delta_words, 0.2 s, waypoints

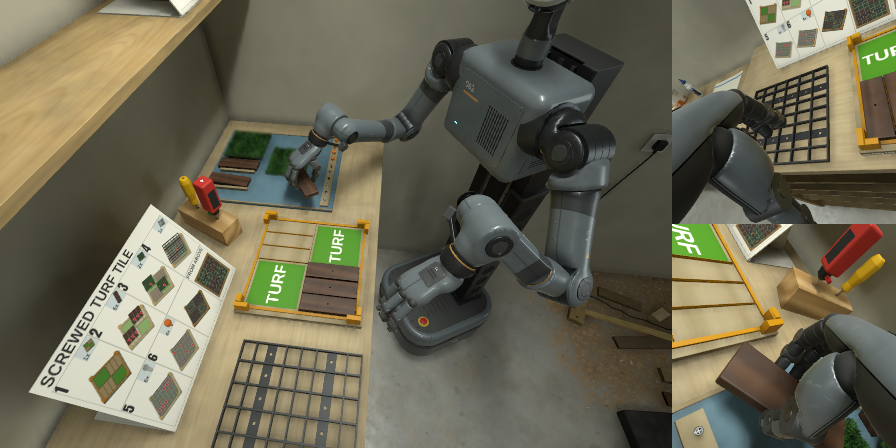R -102 768 813, -1 100 0, -89 -1 -45, 43, tips 17 18 124, 26 77 124, 6 77 124, -13 42 56. L 149 633 317, 0 100 0, 93 0 38, 96, tips 17 13 122, 29 -106 123, 6 -107 125, -18 -107 121. Base. Camera 1726, 0 77 63, 100 0 0

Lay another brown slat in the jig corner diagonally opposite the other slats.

R left 3 up 1 near 21 ccw 9 close 15t501513498i499493499m500493498r500500501 B500500500
